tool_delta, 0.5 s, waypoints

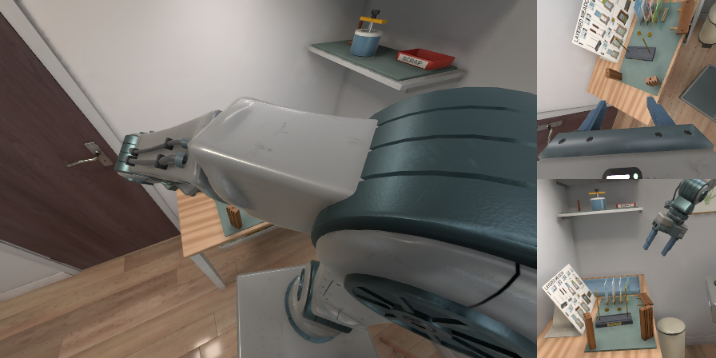R -206 383 347, -2 83 56, 71 41 -58, 72. Camera 810, 0 74 67, 100 0 0

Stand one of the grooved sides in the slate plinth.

R502552648463524470500
